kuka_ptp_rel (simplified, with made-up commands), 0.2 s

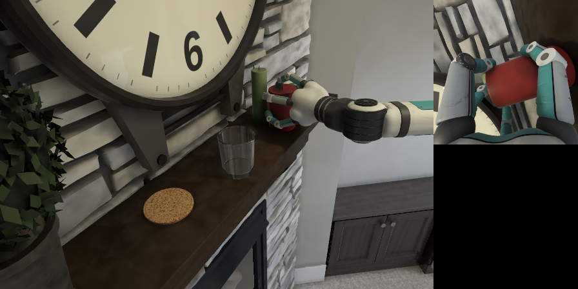R joints 8 -2 92 -83 57 -21, 593 -287 1676, 42 -90 -10, 85 43 -30, 74, tips 0 -41 146, 57 -26 148, 27 48 147, -20 33 146, -25 -8 144. Torso joints 844. Camera 781 433 1989, -1 -85 -52, -99 7 -10

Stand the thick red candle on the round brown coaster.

PTP_REL {A1 -0.10, A2 -0.14, A3 -1.30, A4 0.92, A5 0.27, A6 -1.69}
GRIP(58.7)
SET_thumb({thumb_x 0.0, thumb_y -1.2, thumb_z 0.5})
SET_index({index_x 1.2, index_y 2.1, index_z -1.0})
SET_middle({middle_x 1.1, middle_y -1.1, middle_z -1.0})
SET_ring({ring_x -1.2, ring_y -1.1, ring_z -1.0})
